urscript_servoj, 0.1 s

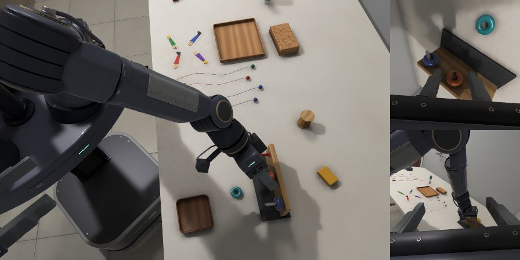R joints -15 16 -14 119 77 74 22, 377 -1 343, 1 100 -7, 91 2 41, 110. L joints -30 60 -64 106 119 27 -43, 584 324 70, 64 13 -76, -74 39 -55, 48. Torso joints 507. Camera 650 107 711, -38 27 -88, 71 70 -10
servoj([-0.2542, 0.2858, -0.2414, 2.0846, 1.3420, 1.2991, 0.3893]) # right
rq_move(0) # right
servoj([-0.5195, 1.0416, -1.1224, 1.8475, 2.0827, 0.4793, -0.7492]) # left
rq_move(145) # left
set_torso([0.507])

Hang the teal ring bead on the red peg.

sync()
